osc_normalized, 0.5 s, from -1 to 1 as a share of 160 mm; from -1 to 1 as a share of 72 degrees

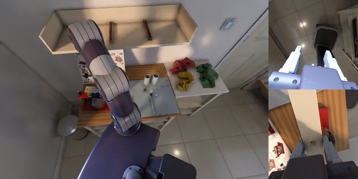R 339 -368 219, 0 0 -100, -39 92 0, 48. L 261 249 293, 0 0 -100, 0 -100 0, 60. Base. Head -67 58. Camera -31 -64 897, 21 -48 -85, -92 -40 0

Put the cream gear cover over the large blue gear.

[0.394, 0.194, -0.022, -0.002, 0.010, -0.021, 0.20, 0.003, 0.002, -0.001, 0.000, 0.000, 0.000, -0.28, 0.000, 0.000, 0.000, 0.000, 0.000]
